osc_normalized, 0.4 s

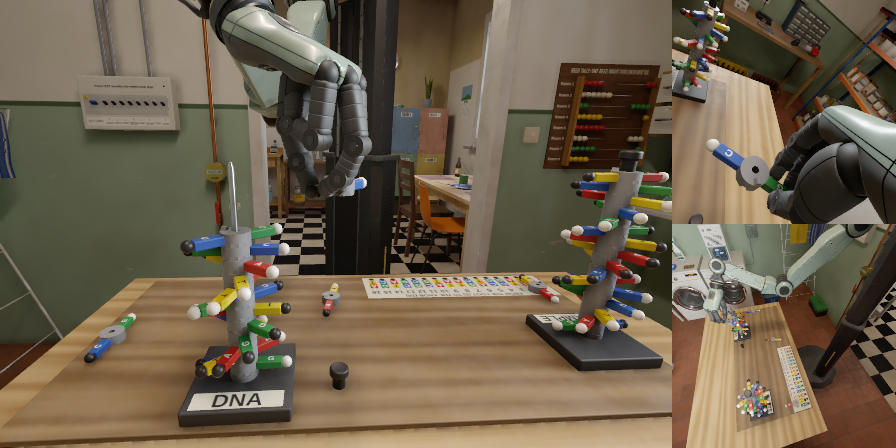R 508 509 295, -1 5 -100, -27 96 5, 9, tips 19 42 148, 31 70 150, 8 70 149, -14 52 68. Base. Camera 742 772 342, -68 -69 -26, -72 70 1

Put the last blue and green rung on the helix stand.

[0.410, -0.358, 0.255, 0.005, 0.003, 0.322, 1.00, 0.000, 0.000, 0.000, 0.000, 0.000, 0.000, 0.000, 0.000, 0.000, 0.000, 0.000, 0.000, 0.000, 0.000, 0.000]
